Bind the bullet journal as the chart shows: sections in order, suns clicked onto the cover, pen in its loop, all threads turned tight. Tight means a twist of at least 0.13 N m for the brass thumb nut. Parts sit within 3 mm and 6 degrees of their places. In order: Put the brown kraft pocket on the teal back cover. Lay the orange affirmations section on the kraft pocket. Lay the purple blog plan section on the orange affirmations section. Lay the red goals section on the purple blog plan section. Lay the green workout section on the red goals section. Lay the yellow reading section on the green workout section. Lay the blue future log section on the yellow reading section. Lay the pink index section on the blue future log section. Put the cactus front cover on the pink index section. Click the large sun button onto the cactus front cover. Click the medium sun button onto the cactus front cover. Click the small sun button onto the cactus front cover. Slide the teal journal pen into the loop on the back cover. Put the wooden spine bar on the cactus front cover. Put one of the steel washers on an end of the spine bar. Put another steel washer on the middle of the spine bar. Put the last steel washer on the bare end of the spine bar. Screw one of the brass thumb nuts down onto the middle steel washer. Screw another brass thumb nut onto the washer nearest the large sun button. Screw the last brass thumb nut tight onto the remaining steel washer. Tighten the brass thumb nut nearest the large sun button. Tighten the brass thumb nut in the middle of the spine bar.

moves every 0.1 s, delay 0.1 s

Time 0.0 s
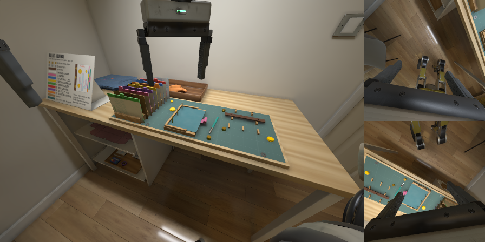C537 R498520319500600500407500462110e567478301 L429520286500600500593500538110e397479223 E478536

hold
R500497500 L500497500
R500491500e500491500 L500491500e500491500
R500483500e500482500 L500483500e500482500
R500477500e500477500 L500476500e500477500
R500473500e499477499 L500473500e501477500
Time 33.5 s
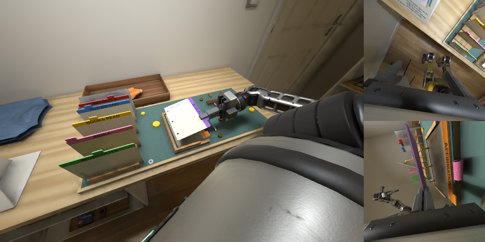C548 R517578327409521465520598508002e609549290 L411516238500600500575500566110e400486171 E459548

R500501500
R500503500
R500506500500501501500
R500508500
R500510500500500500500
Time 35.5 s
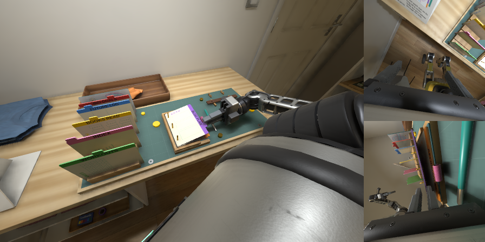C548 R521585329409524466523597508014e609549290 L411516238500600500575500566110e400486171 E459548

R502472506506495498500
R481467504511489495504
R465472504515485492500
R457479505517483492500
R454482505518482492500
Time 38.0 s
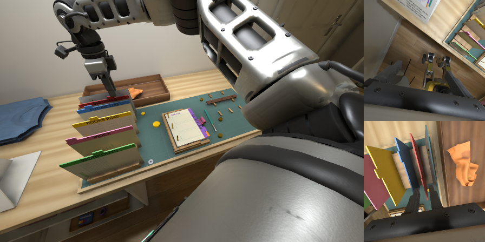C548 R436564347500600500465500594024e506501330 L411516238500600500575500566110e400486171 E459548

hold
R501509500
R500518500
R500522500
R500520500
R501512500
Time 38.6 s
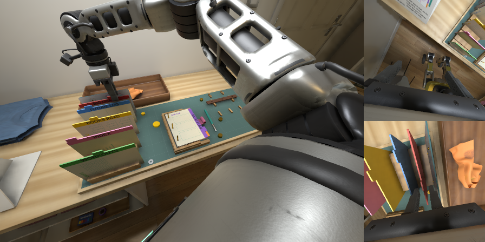C548 R436569347500600500465500594024e506504331 L411516238500600500575500566110e400486171 E459548

hold
hold
R500500500500500500476
hold
hold
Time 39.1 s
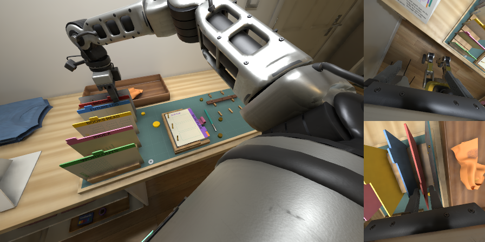C548 R436573347500600500465500594024e506505332 L411516238500600500575500566110e400486171 E459548

hold
hold
hold
R502481501
R507462503e508479496
R519448507
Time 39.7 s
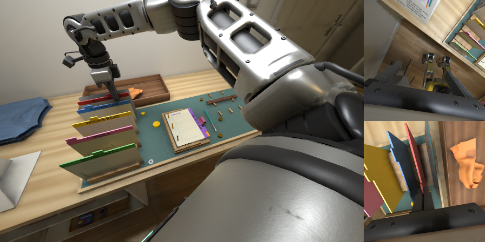C548 R437568347500600500465500594002e506504331 L411516238500600500575500566110e400486171 E459548

R530445511
R535443513
R536445511499501500500
R538456505495505502500
R540472498490510504500
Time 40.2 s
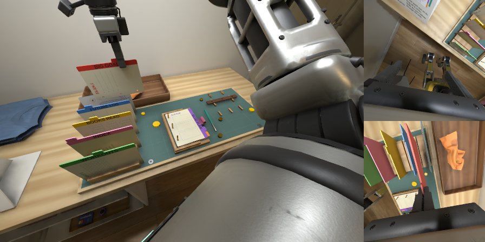C548 R453539352498600499467500594002e521490331 L411516238500600500575500566110e400486171 E459548

R538492491484514506500
R534506485481517508500e551511509
R532513482480519509500
R532514482479519509500
R532515483479519509500
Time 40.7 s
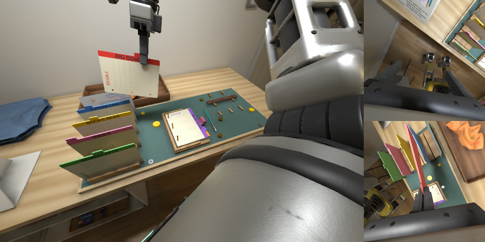C548 R471537347483595475490524597002e547493335 L411516238500600500575500566110e400486171 E459548

R531516484479519509500
R531517484480519509500
R530520485480519509500
R530522486480519509500
R529524487480518509500
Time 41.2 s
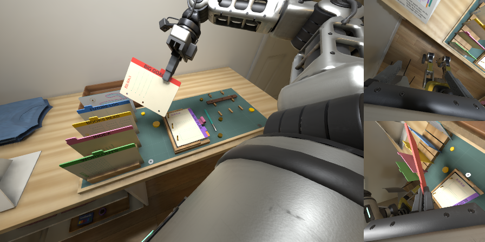C548 R489548337451573452517562577002e577512332 L411516238500600500575500566110e400486171 E459548

R529526487480518509500
R528528488480519509500
R528529489480519509500
R529530490480519509500
R529530490480519509500
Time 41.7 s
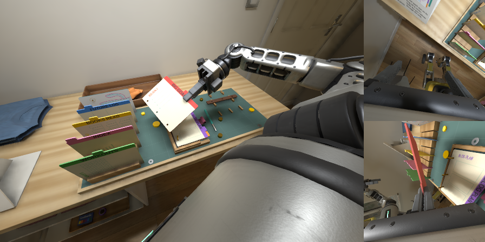C548 R503561331426547451525586544002e600534313 L411516238500600500575500566110e400486171 E459548

R528530491481518509500
R523528493485514507500
R516524496490510505500e506513475
R508517498495505502500e502508488
R502510499e500504497
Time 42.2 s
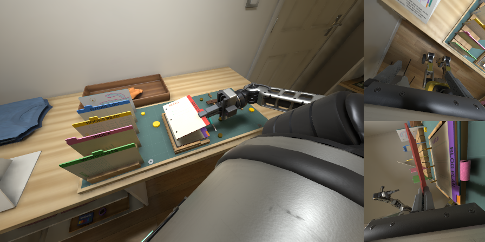C548 R516576327408521466519598508002e609545292 L411516238500600500575500566110e400486171 E459548

R500505500
hold
hold
hold
R500503499
R500506499500500501500
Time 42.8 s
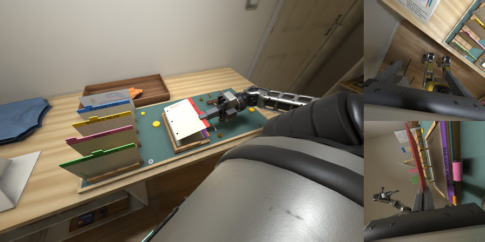C548 R517578327408521466520598507002e609546291 L411516238500600500575500566110e400486171 E459548

R500508499
R500509500501500500500
R500512500501500498500
R499514500501500497500
R499509500501500497500
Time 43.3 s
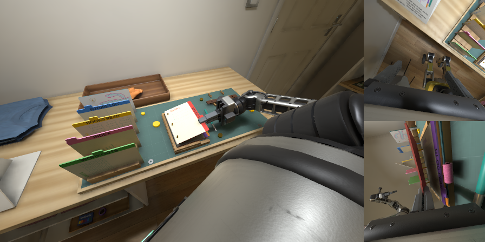C548 R516584327409522466521597508002e609546292 L411516238500600500575500566110e400486171 E459548

R500503500
R500500500500500500500
R500500500
R500500500500500500512
hold
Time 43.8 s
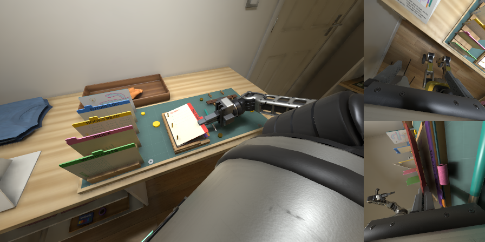C548 R516585327409524466523597509002e608546293 L411516238500600500575500566110e400486171 E459548

hold
hold
R502500500
R512500504
R523498509e502502492
R527491510
